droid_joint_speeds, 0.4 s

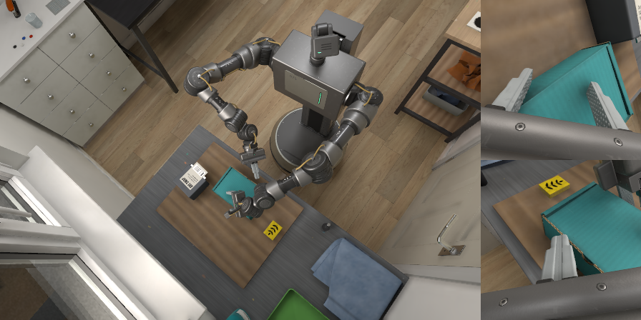R joints 112 20 -119 119 -20 -35 -65, 565 20 116, 59 61 -53, 78 -59 21, 0. L joints 101 1 -123 44 -27 46 -54, 727 -20 80, 11 -62 -77, -65 -63 42, 73. Torso joints 640. Base. Camera 792 333 1478, -17 -29 -94, -58 80 -14

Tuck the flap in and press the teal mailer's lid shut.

[-0.04, 0.09, 0.02, 0.07, 0.02, -0.13, 0.17, 1.00, 0.05, -0.03, -0.01, -0.06, -0.02, 0.08, 0.01, 0.34, 0.000, 0.000, 0.000, 0.000]
